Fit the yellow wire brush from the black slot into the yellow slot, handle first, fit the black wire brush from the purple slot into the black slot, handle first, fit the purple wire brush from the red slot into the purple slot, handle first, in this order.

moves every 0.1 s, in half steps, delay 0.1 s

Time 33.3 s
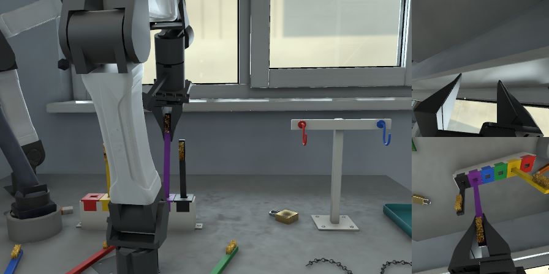C509 R481535436495594534402490514011 L424510534538587531434502576075

hold
R501500508508500499500
R498510501511500495500
R495526493515500494500
R493540488519500489500
R493544490519500489500
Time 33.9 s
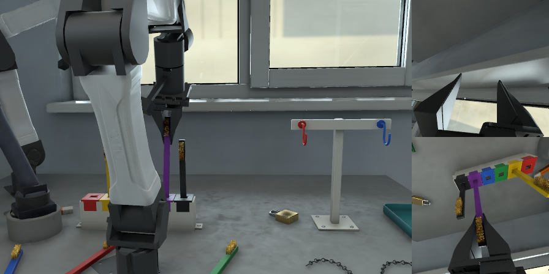C509 R480537435495593536401490514011 L424510534538587531434502576075

R495546493517500490500
R497548499
R499548503
R500540504
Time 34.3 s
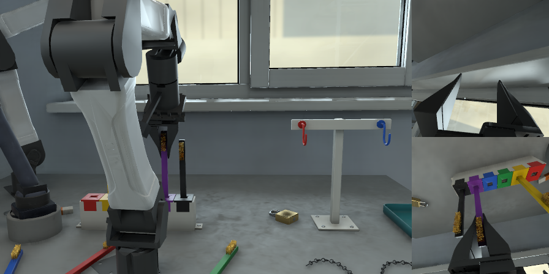C509 R479544433498591542401493511011 L424510534538587531434502576075

R501530506
hold
hold
hold
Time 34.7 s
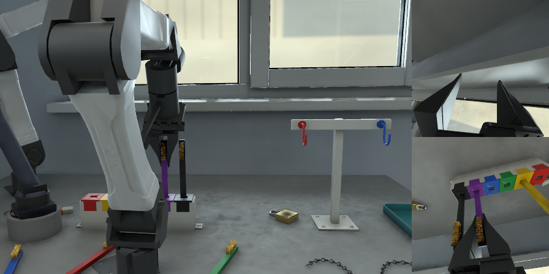C509 R479548433499590543401493511011 L424510534538587531434502576075

R501510506504504498512
hold
hold
hold
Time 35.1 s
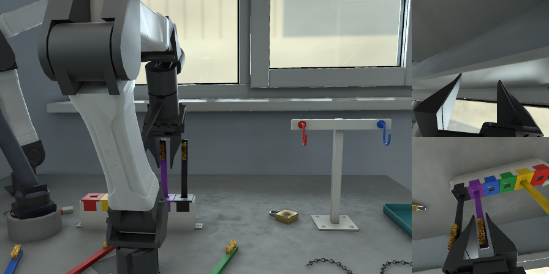C509 R479549433498590543401493512023 L424510534538587531434502576075

R502502504503502497500
R501502482497502497500
R501498458490504498503
R500478441494504496500
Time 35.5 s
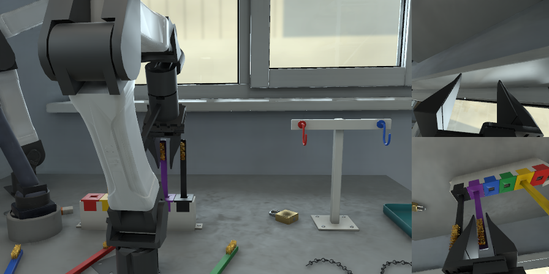C509 R479549433499590543401493512024 L424510534538587531434502576075

R501454428498504495515
R502432416499502492500
R504414411498500490515
R499408413498496495500
